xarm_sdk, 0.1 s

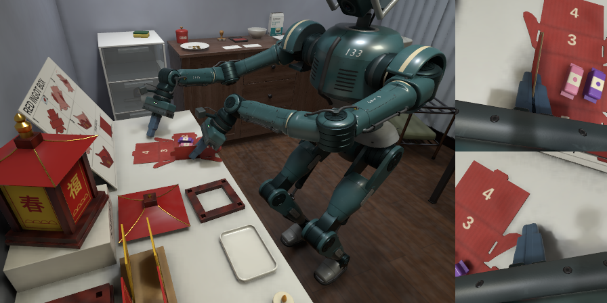R 647 -296 17, 52 26 -82, 43 -90 -2, 0. L 573 -99 18, 62 -22 -75, -34 -94 -1, 1. Base. Camera 878 605 534, -44 -71 -55, -86 51 2
right.set_servo_cartesian([646.7, -296.3, 16.8, -178.8, -35.2, 24.5])
right.set_gripper_position(0)
left.set_servo_cartesian([573.4, -99.4, 17.6, -179.3, -41.2, -20.3])
left.set_gripper_position(10)
base.move(0.0, 0.0, 0.0)

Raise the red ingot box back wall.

right.set_servo_cartesian([644.7, -292.7, 12.6, -178.8, -35.2, 24.5])
left.set_servo_cartesian([573.2, -100.0, 13.7, -179.5, -40.9, -20.2])
left.set_gripper_position(1)
base.move(0.0, 0.1, 0.0)
